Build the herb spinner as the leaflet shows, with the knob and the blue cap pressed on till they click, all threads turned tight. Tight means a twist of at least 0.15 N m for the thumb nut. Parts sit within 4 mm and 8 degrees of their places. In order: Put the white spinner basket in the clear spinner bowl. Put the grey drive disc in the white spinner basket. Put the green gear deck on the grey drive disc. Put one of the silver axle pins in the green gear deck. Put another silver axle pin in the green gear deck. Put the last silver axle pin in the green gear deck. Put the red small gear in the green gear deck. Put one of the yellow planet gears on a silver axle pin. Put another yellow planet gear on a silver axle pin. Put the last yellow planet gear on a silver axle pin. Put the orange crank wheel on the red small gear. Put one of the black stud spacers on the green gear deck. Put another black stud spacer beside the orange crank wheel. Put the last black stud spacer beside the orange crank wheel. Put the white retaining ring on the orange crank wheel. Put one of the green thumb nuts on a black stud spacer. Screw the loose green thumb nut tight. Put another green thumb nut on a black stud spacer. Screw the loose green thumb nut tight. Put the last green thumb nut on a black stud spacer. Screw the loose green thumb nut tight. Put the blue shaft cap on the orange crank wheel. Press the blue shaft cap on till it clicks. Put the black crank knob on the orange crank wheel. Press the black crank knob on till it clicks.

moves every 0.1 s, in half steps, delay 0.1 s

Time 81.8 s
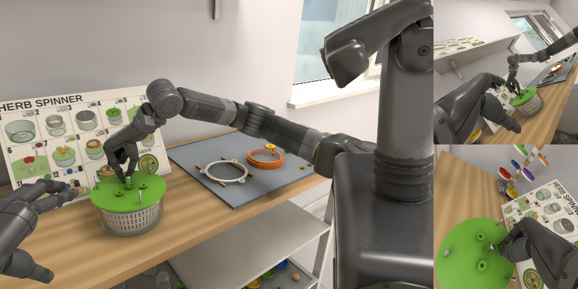C524 R442590402496600500400496499000t515534624i517551625m506543568r490541561l479540555e529567447 L442572330512564576490577437096t515512623i521394624m504394625r487393622l472396602e482559221

hold
hold
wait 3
Rt501503499i500499500
R502496502t500499500i500501500
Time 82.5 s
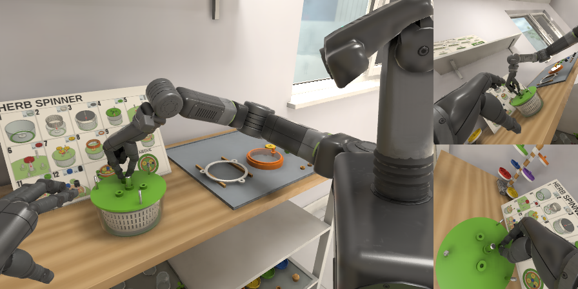C524 R442590403496600500400496499000t515534624i517551625m506543568r490541561l479540555e529567447 L442572330512564576490577437096t515512623i521394624m504394625r487393622l472396602e482559221

hold
Rt500498500i500502501
Rt500499500i499504501
R504496499t500498500i499505501
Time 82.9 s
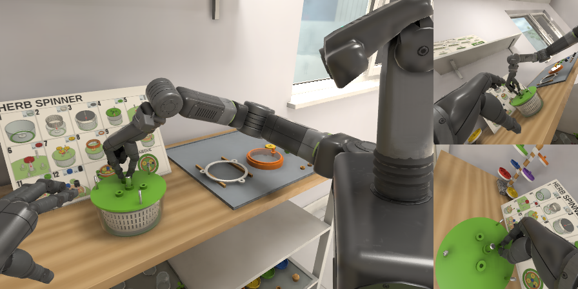C524 R442589403496600500400496499001t515532624i517552626m506543568r490541561l479540555e529567447 L442572330512564576490577437096t515512623i521394624m504394625r487393622l472396602e482559221

R504494499t500492500i498512500m500500503r500500502l500500502
R502490500t500489500i499515500m500500504r500499503
R502474502t500493500i499512499m500500502r500499503
R504456501t500499500m500500502l500500502
